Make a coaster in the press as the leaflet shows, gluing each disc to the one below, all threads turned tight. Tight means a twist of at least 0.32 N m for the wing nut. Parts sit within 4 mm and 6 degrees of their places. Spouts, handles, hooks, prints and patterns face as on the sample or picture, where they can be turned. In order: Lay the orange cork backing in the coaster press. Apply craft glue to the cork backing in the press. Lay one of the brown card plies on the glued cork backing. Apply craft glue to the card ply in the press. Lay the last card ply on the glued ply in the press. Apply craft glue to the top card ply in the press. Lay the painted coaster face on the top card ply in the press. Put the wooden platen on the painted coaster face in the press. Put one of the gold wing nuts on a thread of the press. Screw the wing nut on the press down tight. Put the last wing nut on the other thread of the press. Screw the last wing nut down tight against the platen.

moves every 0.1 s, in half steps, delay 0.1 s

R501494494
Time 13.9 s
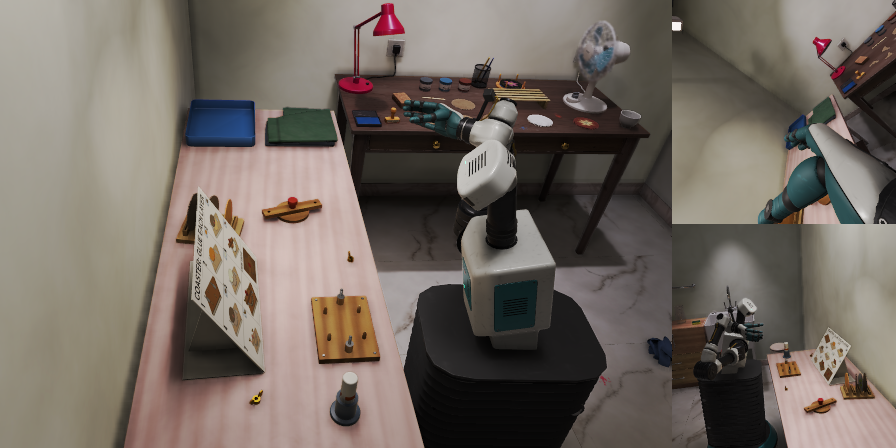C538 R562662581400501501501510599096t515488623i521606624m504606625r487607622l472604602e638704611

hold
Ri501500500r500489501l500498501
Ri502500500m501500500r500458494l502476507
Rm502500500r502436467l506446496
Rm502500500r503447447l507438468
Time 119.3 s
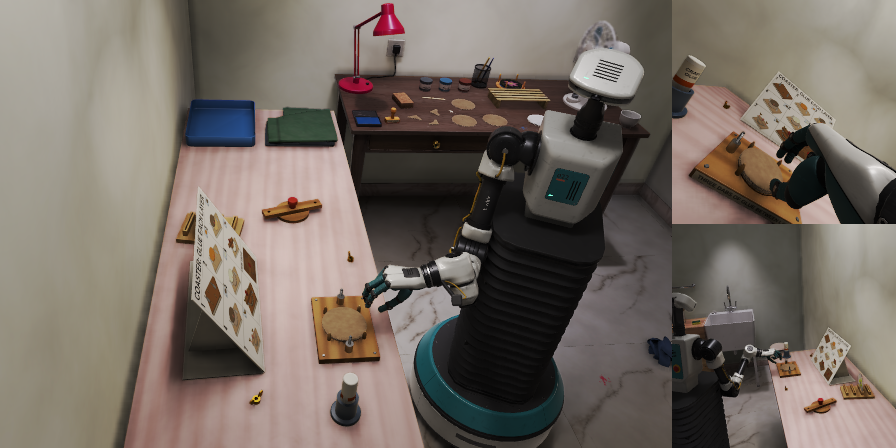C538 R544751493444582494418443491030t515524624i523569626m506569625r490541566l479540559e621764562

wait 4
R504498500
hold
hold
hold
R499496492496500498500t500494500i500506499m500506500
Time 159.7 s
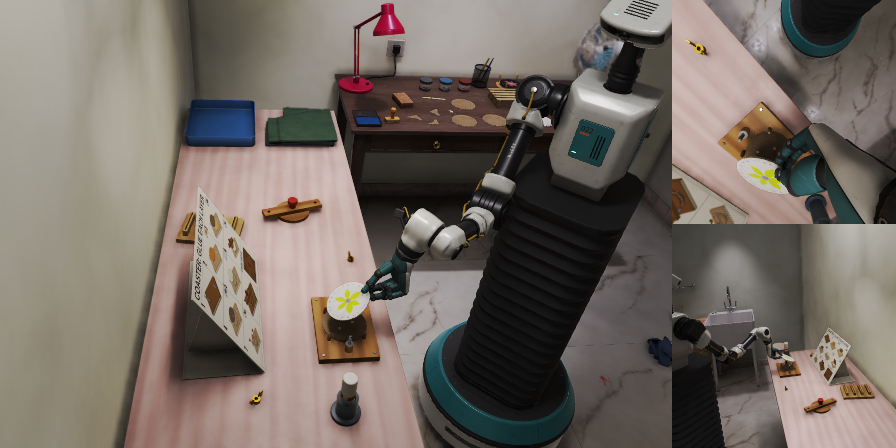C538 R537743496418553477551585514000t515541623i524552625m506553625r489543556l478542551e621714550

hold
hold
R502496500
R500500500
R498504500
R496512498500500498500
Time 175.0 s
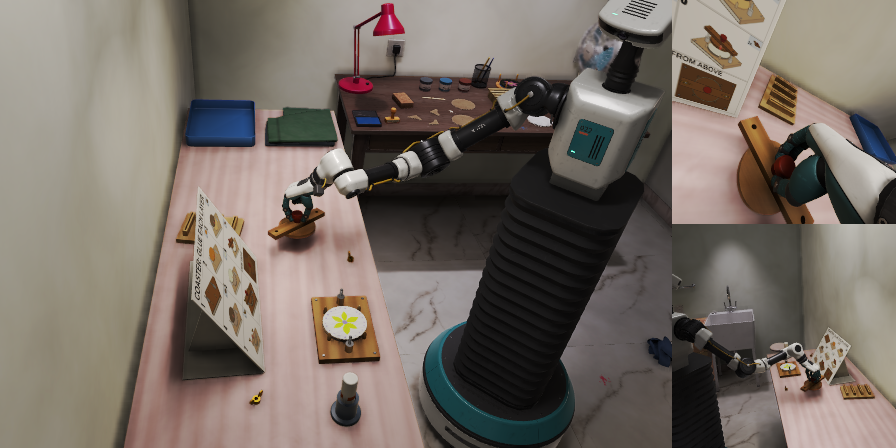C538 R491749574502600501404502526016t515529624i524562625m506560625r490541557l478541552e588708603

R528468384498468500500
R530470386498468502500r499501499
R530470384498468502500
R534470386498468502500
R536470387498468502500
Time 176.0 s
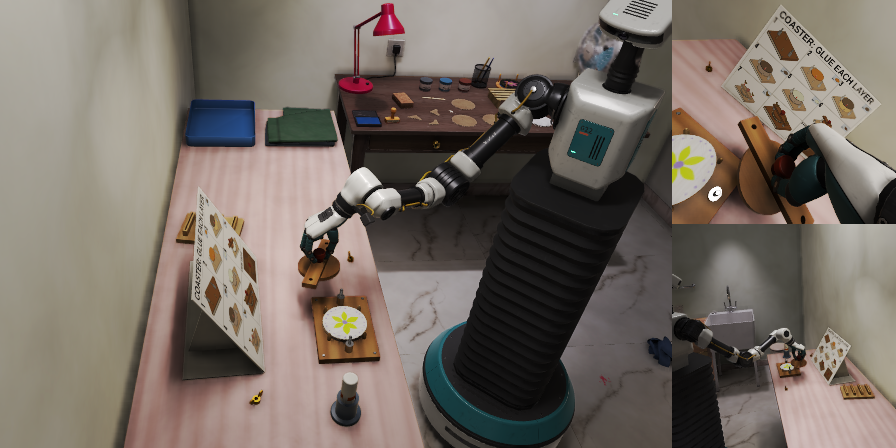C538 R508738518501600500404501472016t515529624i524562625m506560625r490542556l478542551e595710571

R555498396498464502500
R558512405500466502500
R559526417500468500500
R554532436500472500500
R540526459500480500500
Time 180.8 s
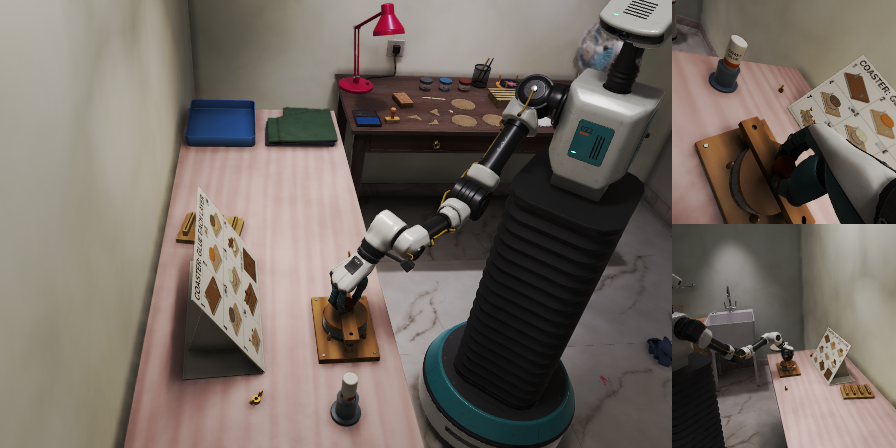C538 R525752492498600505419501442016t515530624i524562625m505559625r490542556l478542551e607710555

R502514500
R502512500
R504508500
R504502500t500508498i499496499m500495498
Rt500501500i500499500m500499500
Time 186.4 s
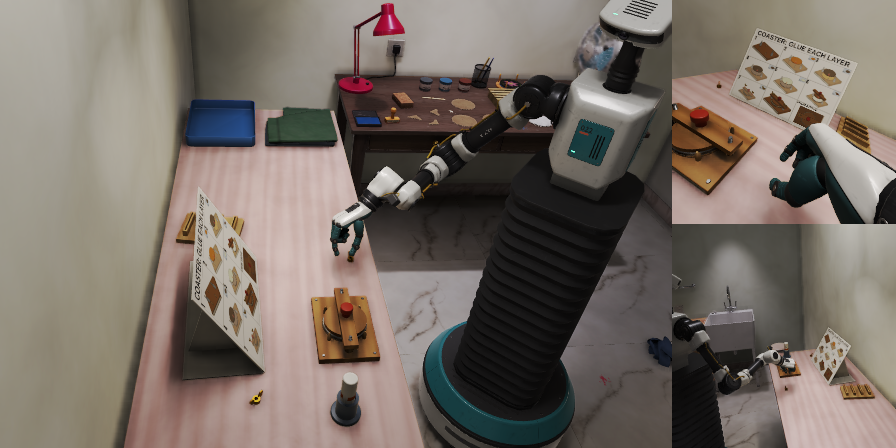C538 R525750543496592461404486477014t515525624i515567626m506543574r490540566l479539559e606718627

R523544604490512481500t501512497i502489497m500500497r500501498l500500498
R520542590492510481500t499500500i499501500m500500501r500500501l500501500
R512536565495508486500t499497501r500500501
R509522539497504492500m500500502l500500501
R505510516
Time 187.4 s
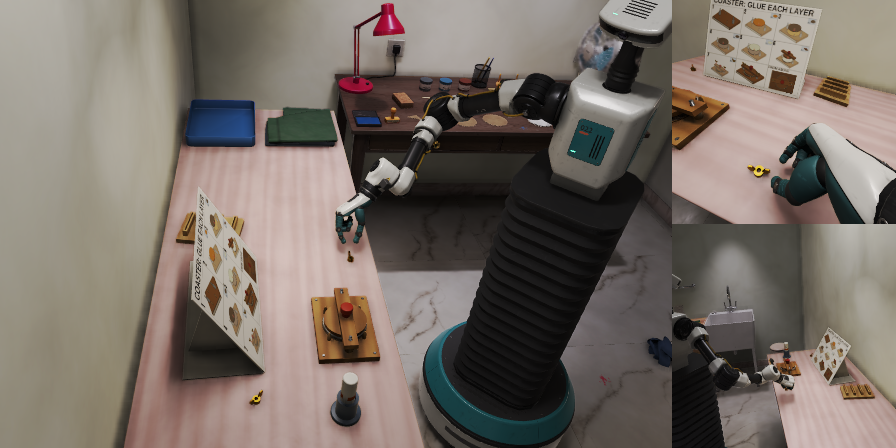C538 R530762569506588453401500487011t515528625i515565625m506544574r490540566l478539559e602694653

hold
R502502496
R503506492
R501512486
R502516480
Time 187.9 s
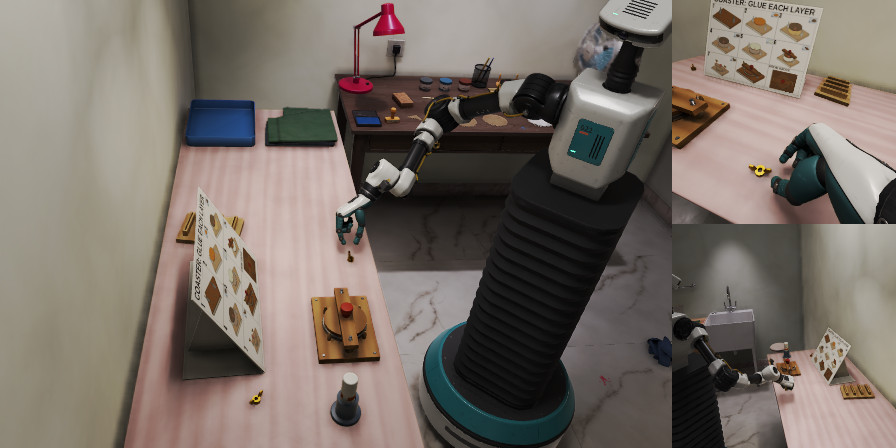C538 R531763568506588453401500487011t515528625i515565625m506544574r490540566l478539559e603696652

R504520480
R504520482
R503518486
R503516486t500506500i500496500
R503512490
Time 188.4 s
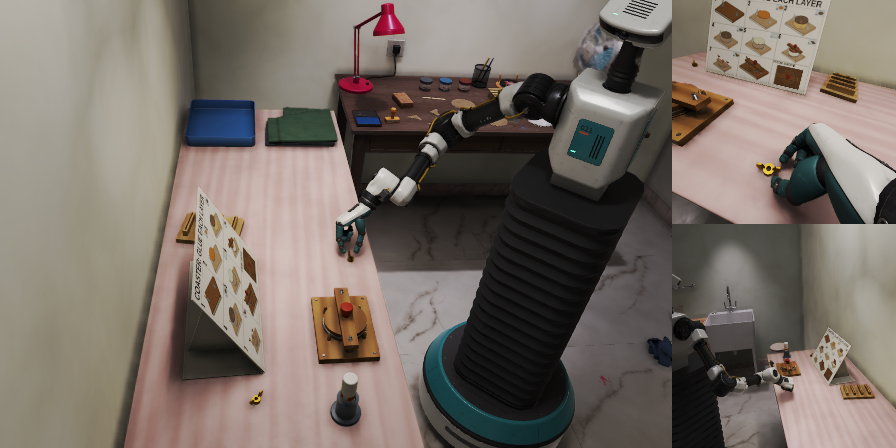C538 R531768564506588453401500487011t515528625i515565625m506544574r490540566l478539559e608707646

R503508494t500506500i500496500
Rt500505500i500495500
Rt500505500
R500496498t500505500i500495500
Rt500505500i501495500
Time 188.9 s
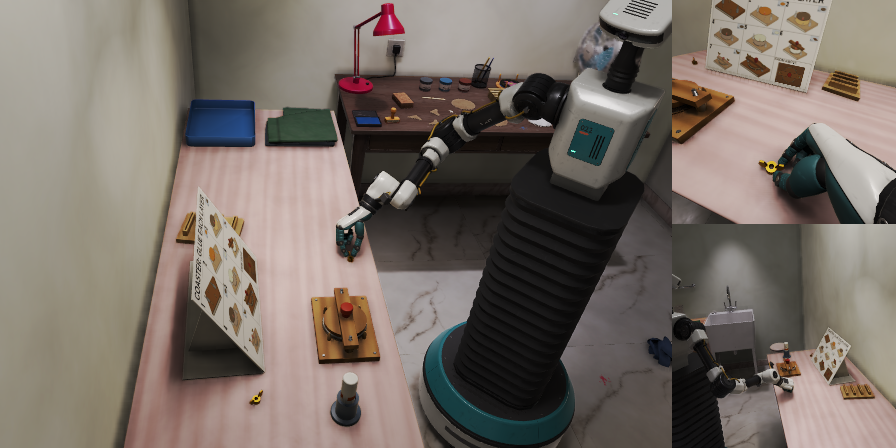C538 R531770563506588453401500487000t515537625i516558626m506543574r490540566l478539559e610710644

Rt500505500i501495500
Ri501495500
Rt501508497i501493497r500500499
R502498498t502518492i503483492m500500497r500500497l501500498
Rt503528486i505474485
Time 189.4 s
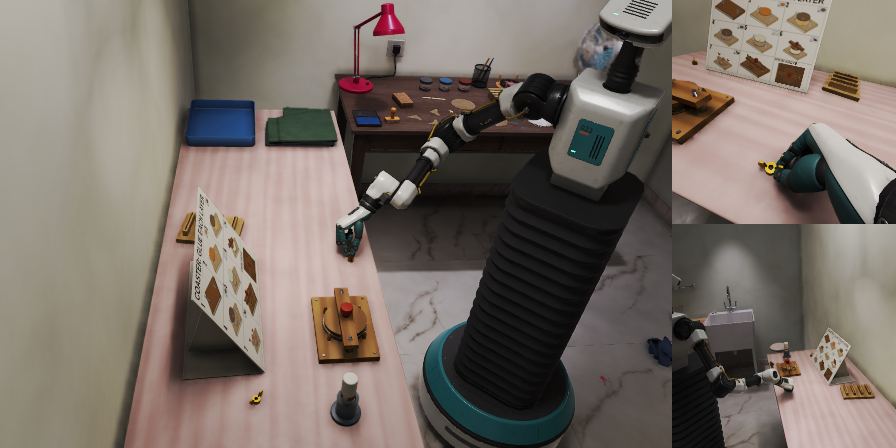C538 R531770563506588453401500487000t515540625i516554626m506543574r490540566l478539559e610710644

Ri505474486m500500497r500500497l501501497
Ri505473486m500500497r500500497
R500498496t505526487m500500497r500500497l501500498
Rm500500497r500500497l500500498
R500498498m500500497r500500497l500500498
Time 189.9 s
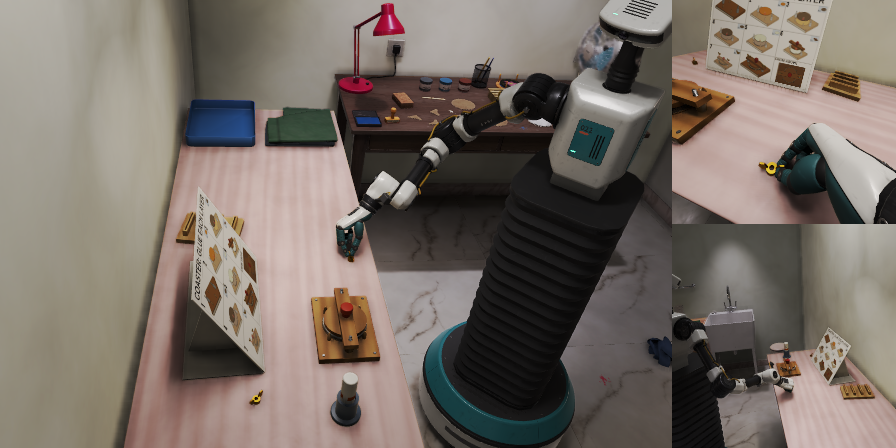C538 R531770563506588453401500487000t514542624i516554625m506544569r490540561l479540556e610710644

hold
Rt505526488m500500497r500501497l500501498
hold
R500494498m500500497l500501498
R500488498
R500478496500498500500m500501498r499501499l500501498
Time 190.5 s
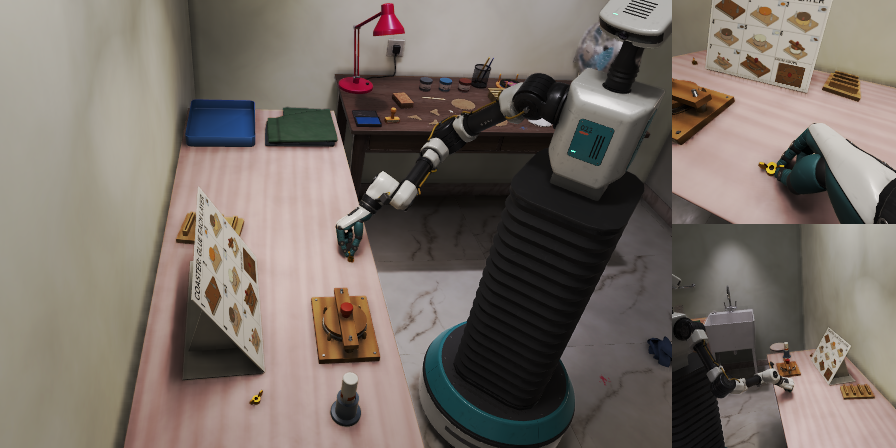C538 R531770563506588453401500487000t514542624i516554625m506544564r490541557l478541552e610710644

R499468494
R492458479502492500500
R483454460504486500500t506526487r500502499
R471452437504478500500
R464456425504472498500
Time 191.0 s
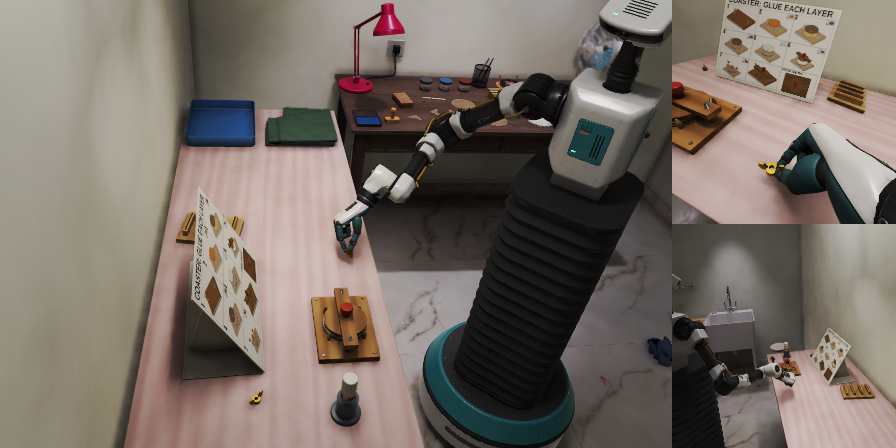C538 R529762558509589455402500481000t514542624i516554625m506545563r490542556l478542551e605707644

R461458416504466498500
R465460419504462498500
R468462423504460498500
R472464427502460498500
R478468430500462498500
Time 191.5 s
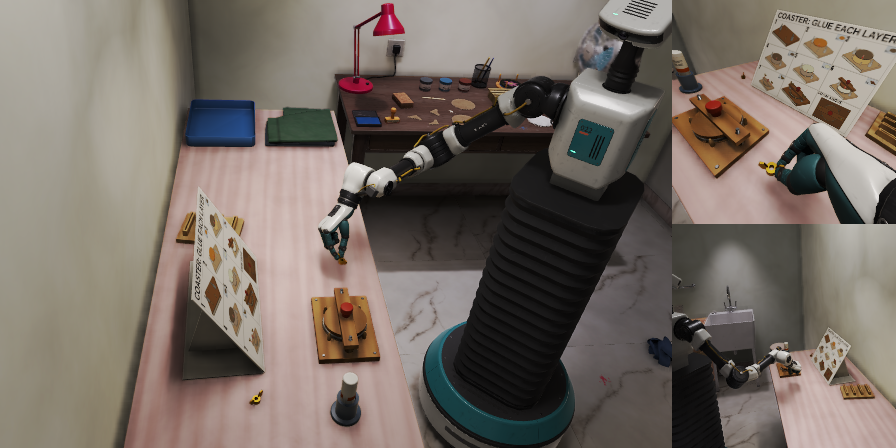C538 R521753539524590463412504453000t515542624i516554625m506545563r490543556l478542550e596712622

R482472432498462500500
R488476433498460500500
R494480431496460502500
R500488430496464502500
R506498428496466504500
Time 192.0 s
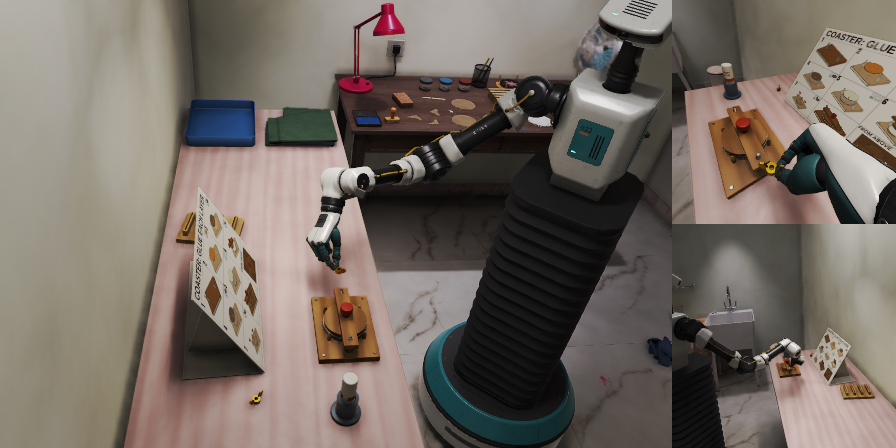C538 R518748523536589471432503427000t515542624i516554625m506545563r490543556l478542550e587708596

R511502439496472504500
R512502455496480504500
R508500479498490502500
R505498492
hold
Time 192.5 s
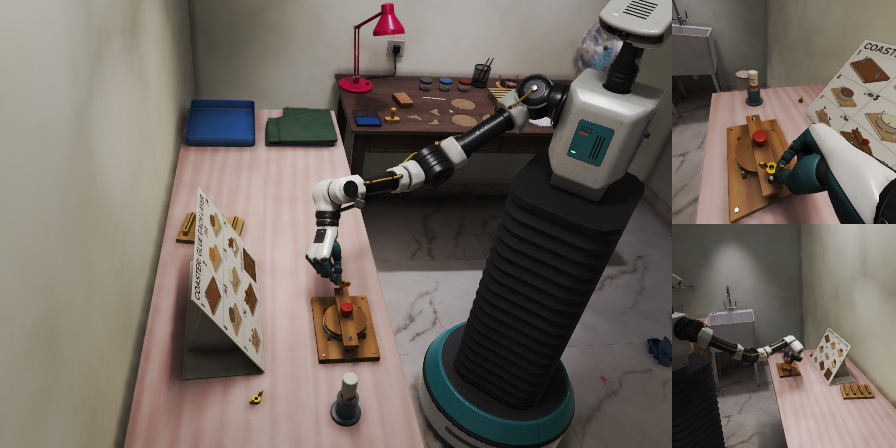C538 R519749512540588475446500416000t515542624i516554625m506545563r490543556l478542550e584701579

hold
hold
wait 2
R506494503
hold
hold
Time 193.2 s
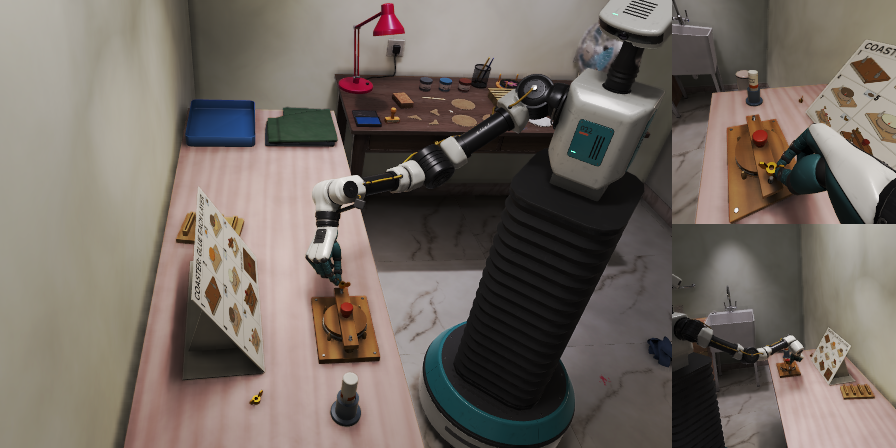C538 R519749512540588475446500416000t515542624i516554625m506545563r490543556l478542550e585701579

R504496502
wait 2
R504498502
R506502504500502500500
R505506506500506500500
R505510506500508502500
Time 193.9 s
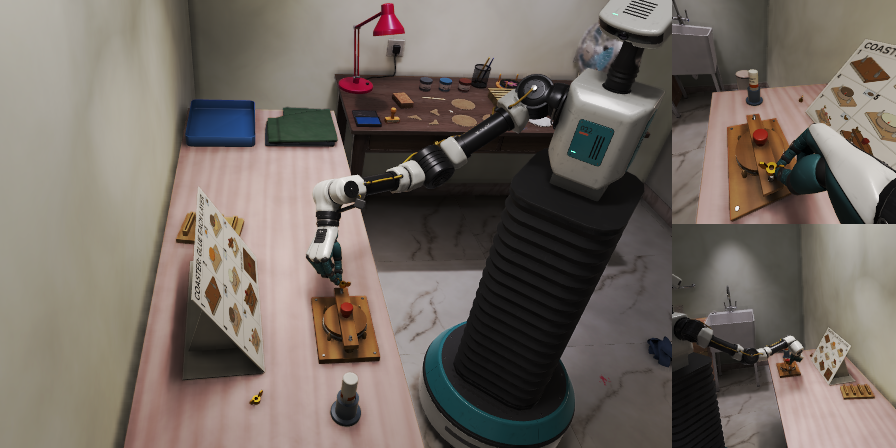C538 R520750512540588475446500416000t515542624i516554625m506545563r490543556l478542550e585702580

R505512506500508502500
R506512504t507526488
R504510502
R502506500
R504504500
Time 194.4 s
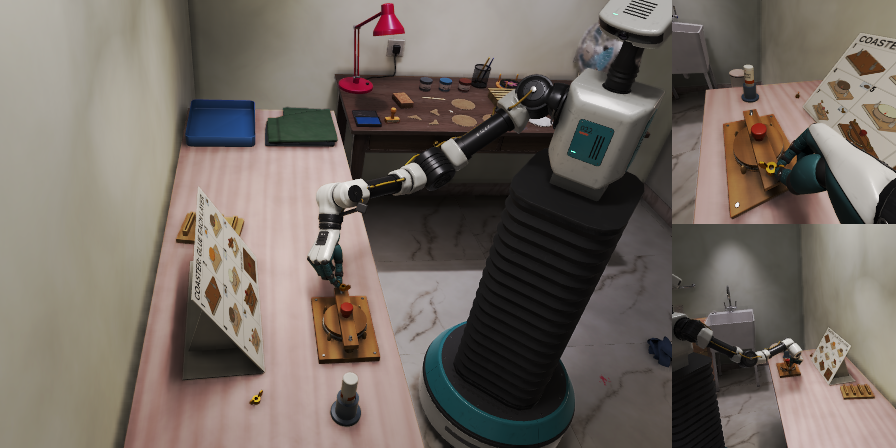C538 R520753513538588473442500419000t515542624i516554625m506545563r490543556l478542550e587705582

R504504500
R506504501502500500500
hold
hold
hold
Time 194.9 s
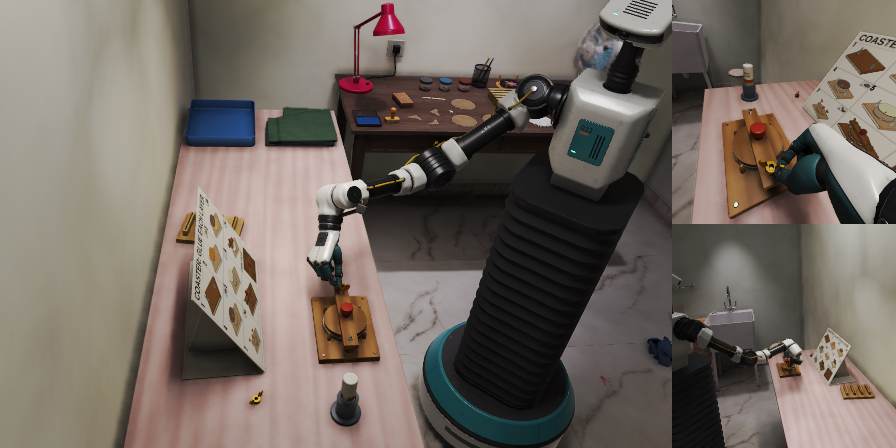C538 R520754513538589473442500419000t515542624i516554625m506545563r490543556l478542550e586705582

R506500501
R506496501
R506492501
R506486501
R504484500
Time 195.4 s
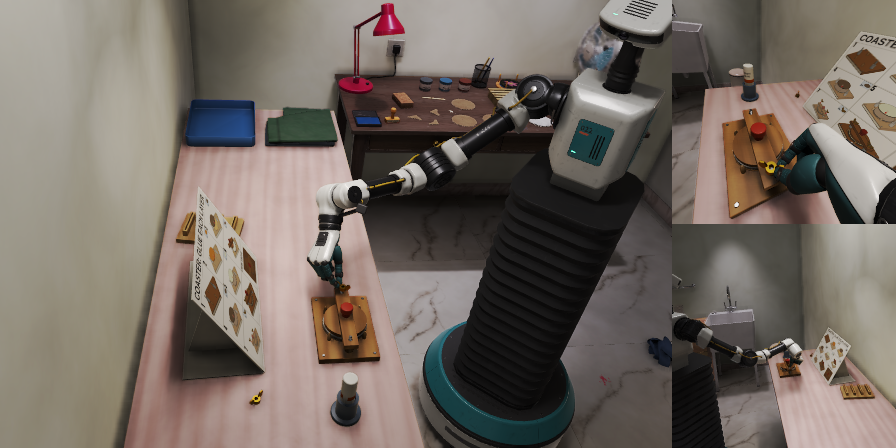C538 R520753513538589473442500419000t515542624i516554625m506545563r490543556l478542550e587705582

R502484500
hold
hold
hold
R502498500500494500500
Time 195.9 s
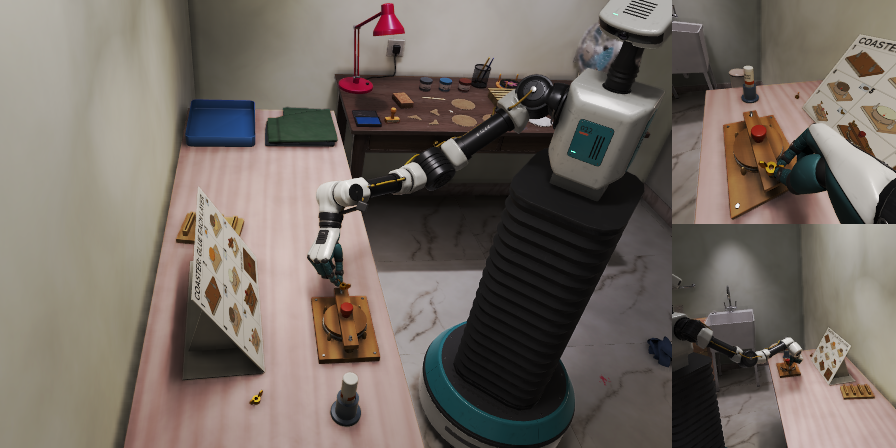C538 R520751513538589473442500419000t515542624i516554625m506545563r490543556l478542550e586705582

R502500498500490500500
R502502498500490500500
R504504498502492500500
R504504500
hold
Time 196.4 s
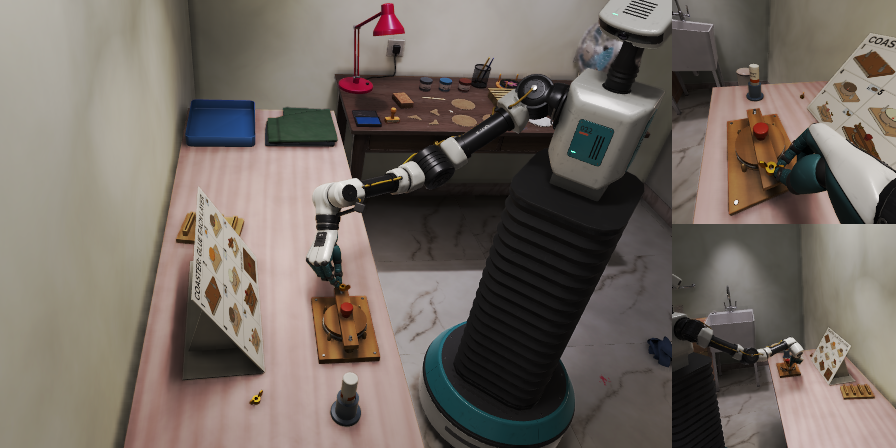C538 R520753513540589476447501415000t515542624i516554625m506545563r490543556l478542550e585702579

R502498500
hold
hold
R504498498
hold
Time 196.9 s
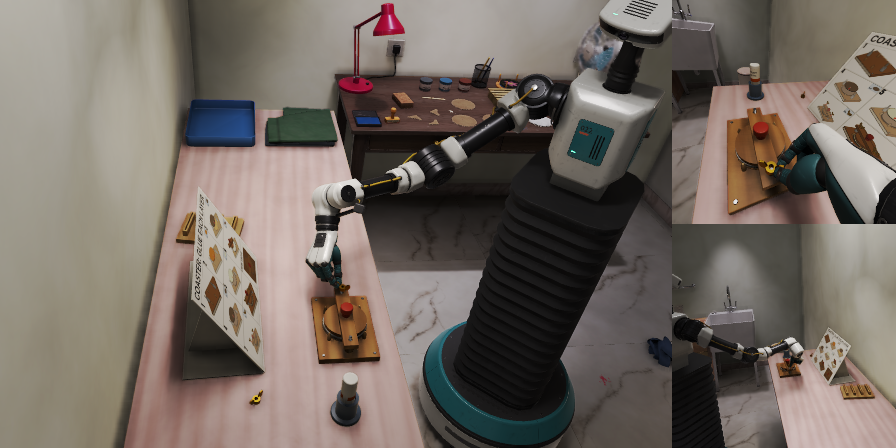C538 R519753513540589477448501415000t516541624i516554625m506545563r490543556l478542550e584701578

R506496499
R506496501
R506498503
R506498504
R504498504
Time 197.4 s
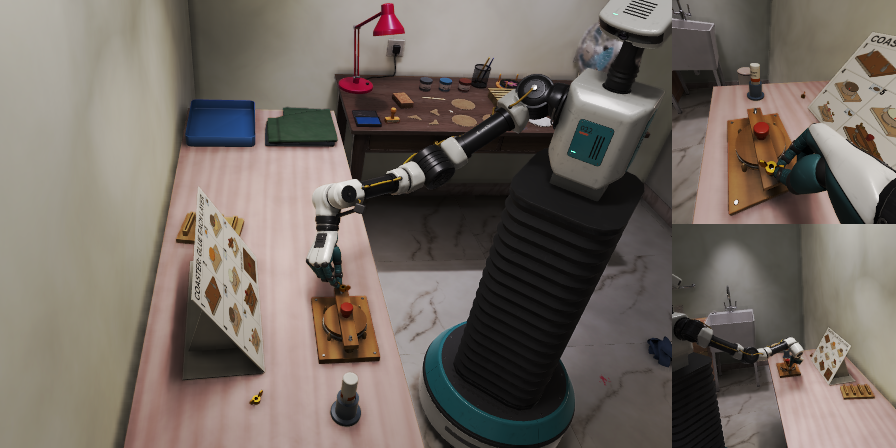C538 R520753513540589477448501415000t516542624i516554625m506545563r490543556l478542550e585701578

hold
R502496502
R500496500
hold
R504500498
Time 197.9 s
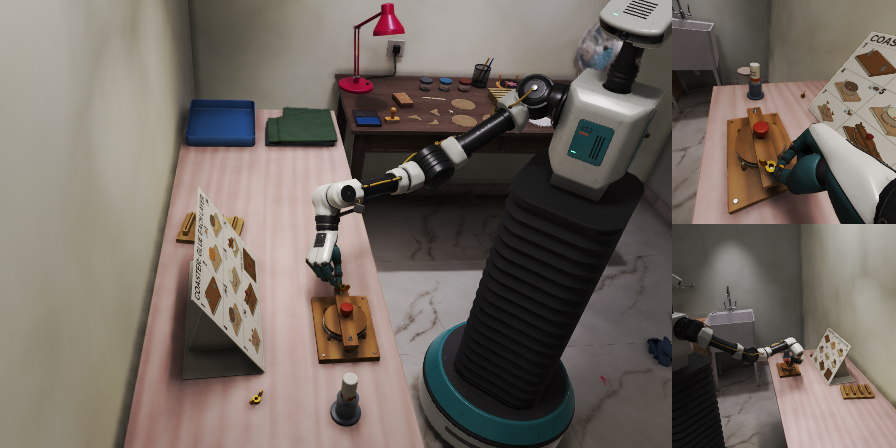C538 R519753513540589477448501415000t516541624i516554625m506545563r490543556l478542550e584701578

R506502499
R506502501
hold
Rt504527487i505474487
hold
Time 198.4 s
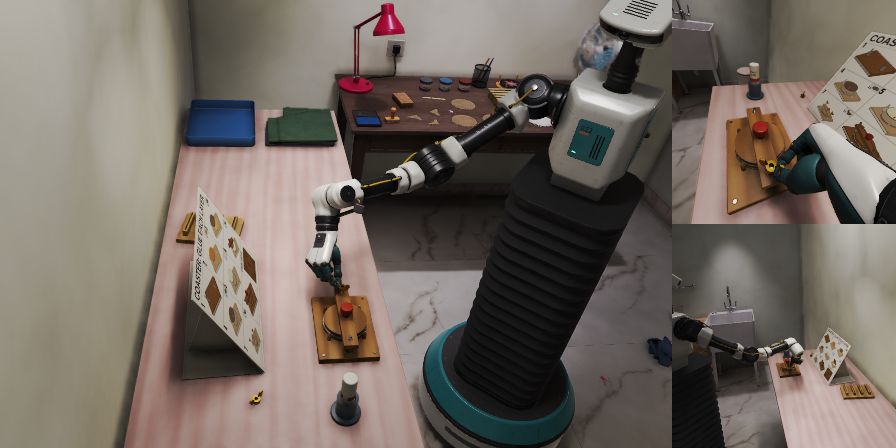C538 R519754513540589477447501415000t516541624i516554625m506545563r490543556l478542550e584701578

hold
R506498501
R506496499
R506490501
R506486501
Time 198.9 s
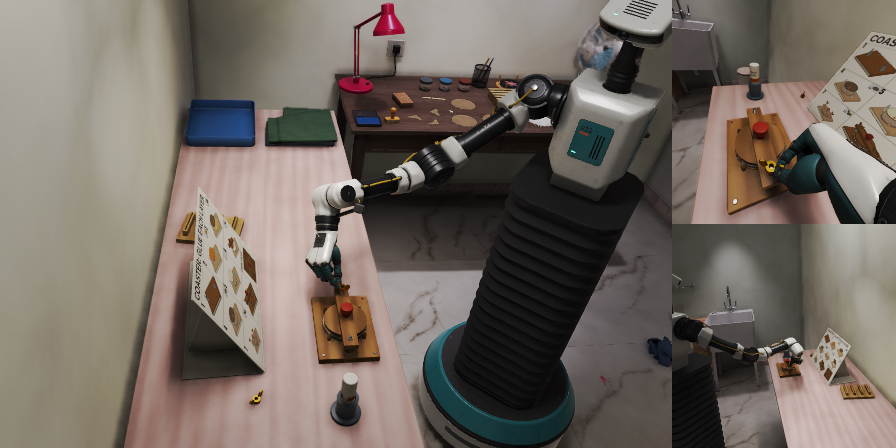C538 R519753513540589477447501415000t516542624i517554625m506545563r490543556l478542550e584701578

R504484500
R504484500
hold
hold
hold
